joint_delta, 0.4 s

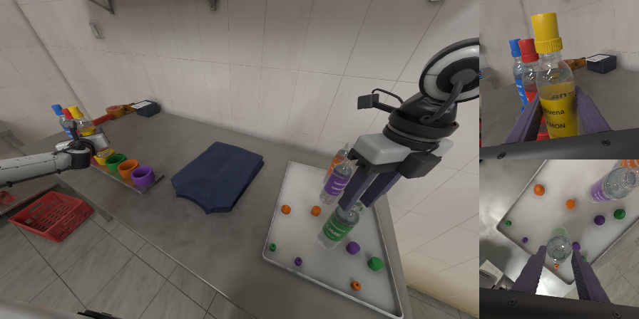R joints 126 41 -113 108 -64 84 36, 418 -180 204, 0 0 -100, 40 -92 0, 44. L joints 78 78 -104 75 -11 -42 -62, 577 764 156, 70 70 -16, 71 -70 0, 50. Torso joints 345. Base. Head 14 40. Camera 153 21 503, 74 18 -64, 24 -97 0

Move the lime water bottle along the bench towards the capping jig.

R496502498504494494501500 L465479496474470497554496 B500500500 E501500
